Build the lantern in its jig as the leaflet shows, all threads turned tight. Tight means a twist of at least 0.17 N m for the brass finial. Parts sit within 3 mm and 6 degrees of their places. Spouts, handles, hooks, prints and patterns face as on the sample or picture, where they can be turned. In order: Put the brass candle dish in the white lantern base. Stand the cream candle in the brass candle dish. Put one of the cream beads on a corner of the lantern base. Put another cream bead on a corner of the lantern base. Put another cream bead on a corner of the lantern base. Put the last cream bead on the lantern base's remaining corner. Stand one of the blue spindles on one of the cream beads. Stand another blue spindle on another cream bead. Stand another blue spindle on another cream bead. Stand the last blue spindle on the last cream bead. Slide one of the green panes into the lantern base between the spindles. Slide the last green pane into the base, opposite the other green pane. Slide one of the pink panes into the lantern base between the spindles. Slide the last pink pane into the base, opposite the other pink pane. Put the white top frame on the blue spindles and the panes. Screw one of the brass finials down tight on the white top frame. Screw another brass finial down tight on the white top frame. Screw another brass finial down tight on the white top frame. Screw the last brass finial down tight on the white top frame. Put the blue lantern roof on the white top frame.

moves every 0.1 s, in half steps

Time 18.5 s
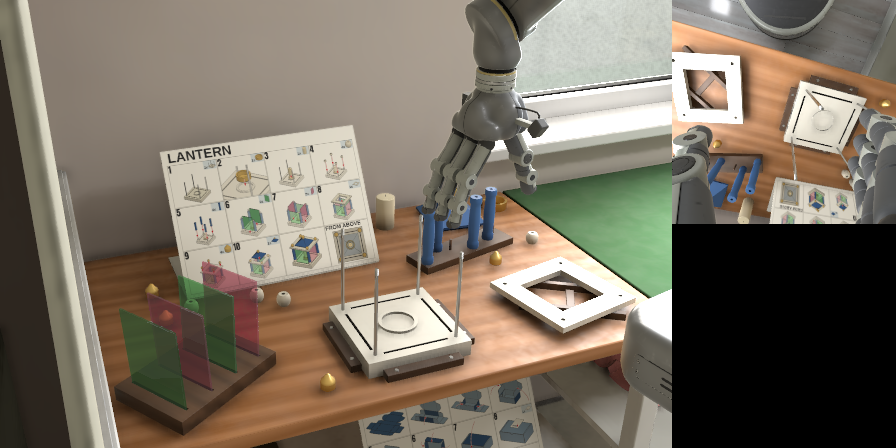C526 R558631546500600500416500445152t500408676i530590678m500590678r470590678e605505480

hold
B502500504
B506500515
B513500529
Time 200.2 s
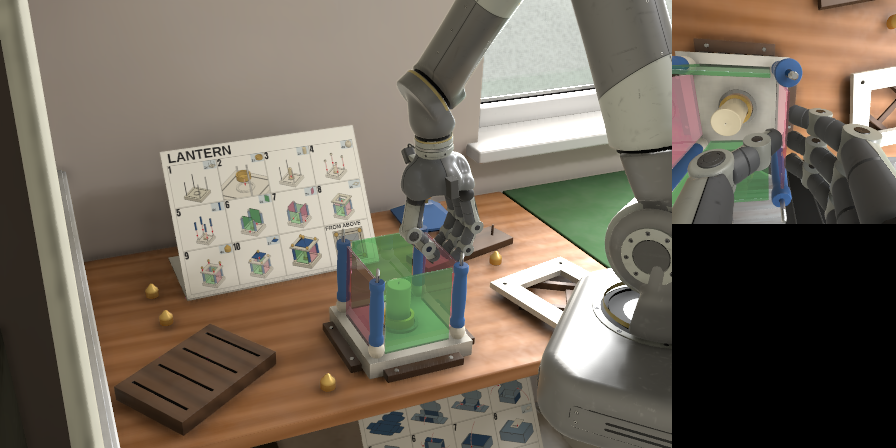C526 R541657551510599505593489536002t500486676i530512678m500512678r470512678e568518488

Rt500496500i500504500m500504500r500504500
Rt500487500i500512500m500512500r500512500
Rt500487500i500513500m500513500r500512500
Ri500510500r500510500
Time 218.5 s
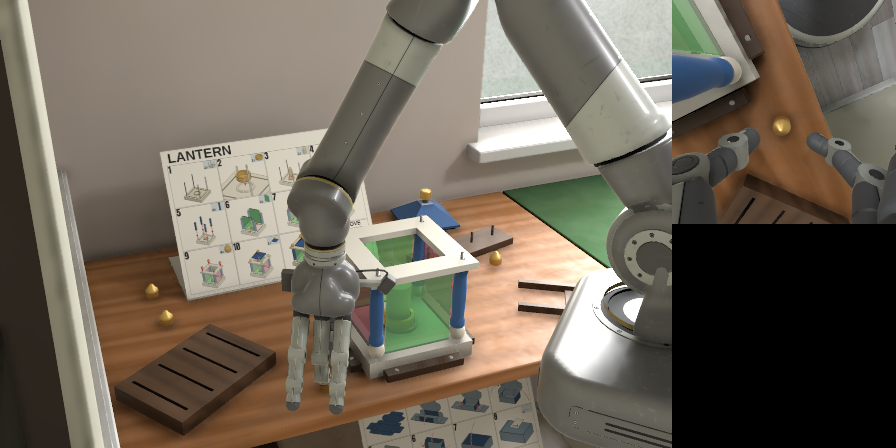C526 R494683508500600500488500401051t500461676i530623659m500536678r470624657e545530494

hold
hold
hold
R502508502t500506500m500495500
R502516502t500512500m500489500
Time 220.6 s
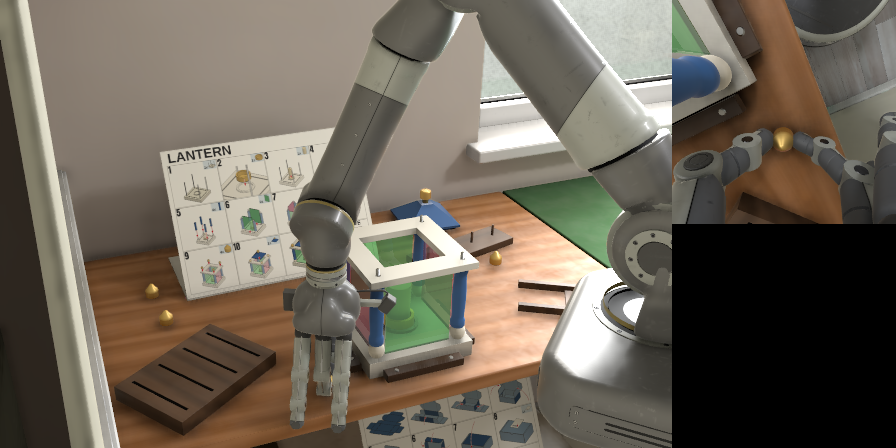C526 R495691509500600500488500401019t500477675i530608671m500519677r470607671e540535497

hold
R500490500
R500476500i500499501
R502452502
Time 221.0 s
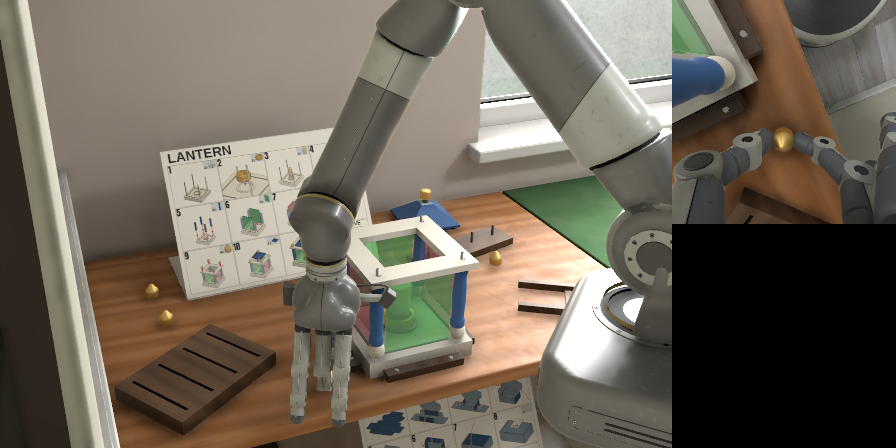C526 R495688509500600500488500401019t500477675i530608670m500519677r470605672e541534496

R502430502
R502412502500498500500i500500499e555452467
R505404503500496500500e560452464
R509402506502496500500
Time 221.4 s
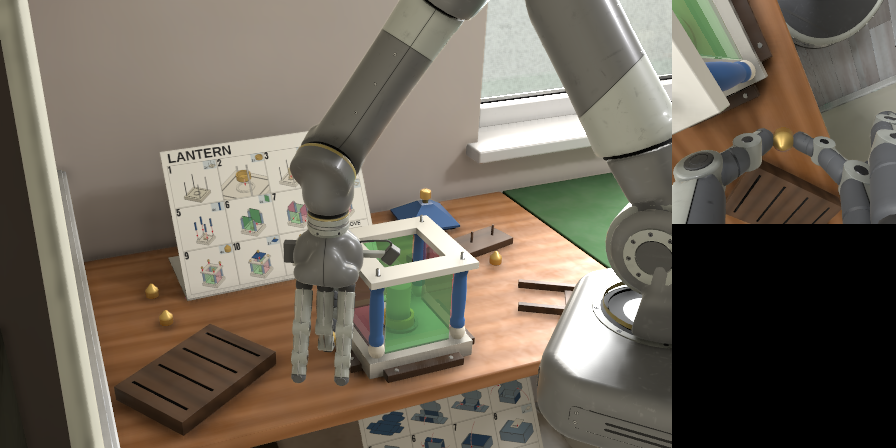C526 R496668510499600500490500401019t500477675i530603673m500519677r470605672e553524490

R516402509502494498500
R521404512500490498500
R526408517500486498500
R539416525502480498500
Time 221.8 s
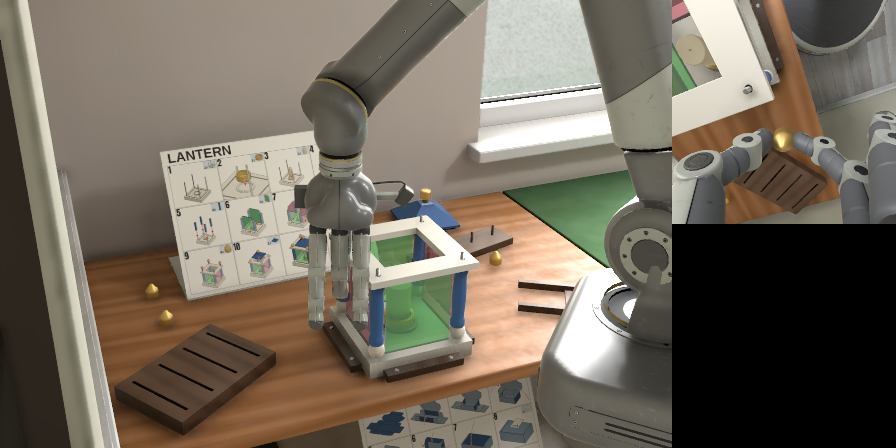C526 R501648513500600501499501400019t500477675i530602674m500519677r470605672e569516482

R551428531504476497500
R556458534504474497500
R554490534504474497500
R538512525502482498500
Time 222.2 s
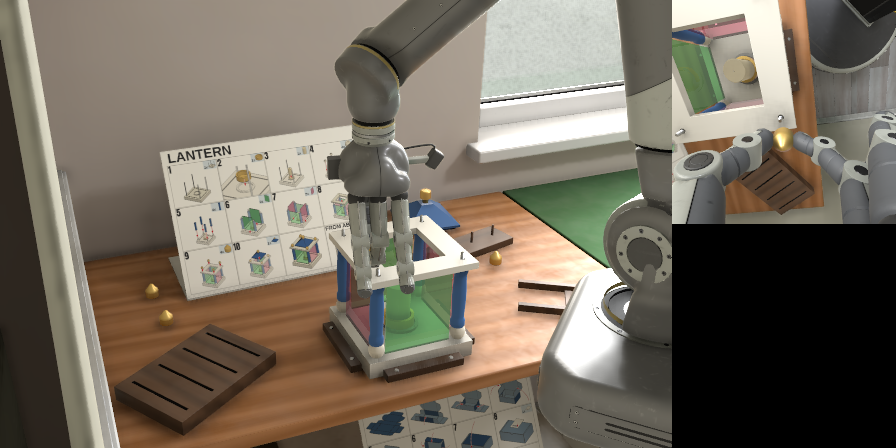C526 R513641520500600504518504402019t500477675i530602674m500519677r470605672e579512476

R516518511502490500500
R505512503
hold
hold
hold
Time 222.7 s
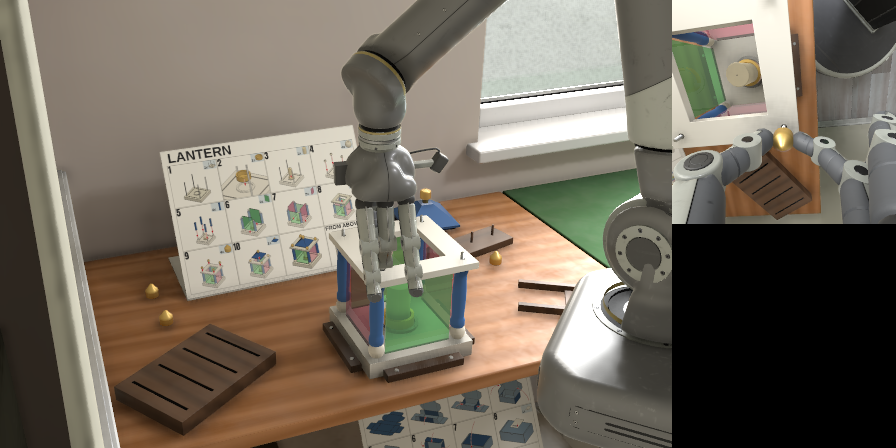C526 R514643521500600504521504402019t500477675i530602674m500519677r470605672e579512477

R502504500
R502508502500500498500
R502510502
R500510500
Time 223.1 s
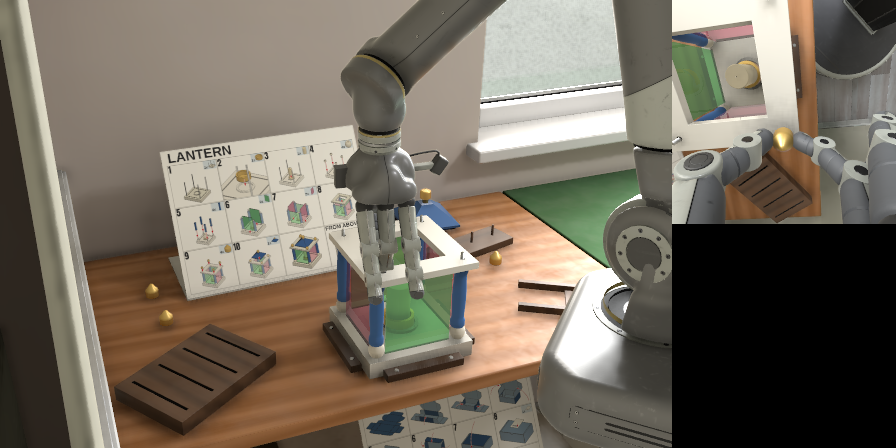C526 R514644521501600504521504402019t500477675i530602674m500519677r470605672e578513478

R500510500
R500508500
R500508500
R500508500
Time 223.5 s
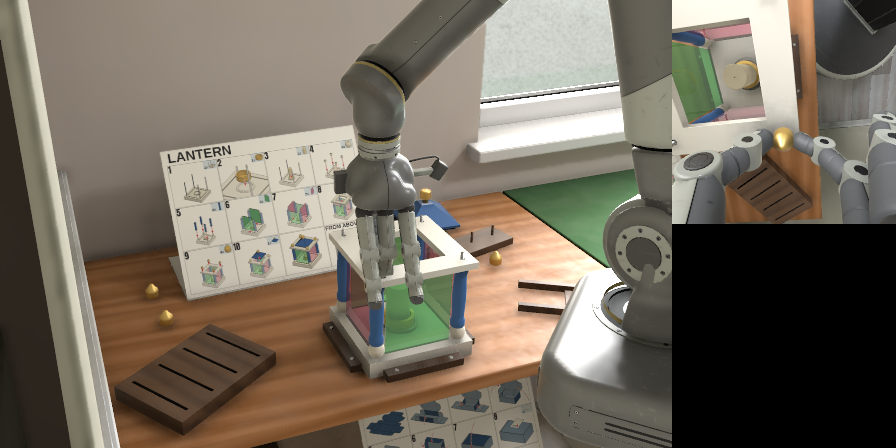C526 R514646521501600504521504402019t500477675i530602674m500519677r470605672e577513479

hold
hold
R500502500496506501500t500511496m500486495
R500502500494514501500t500513496i500506496m500483494
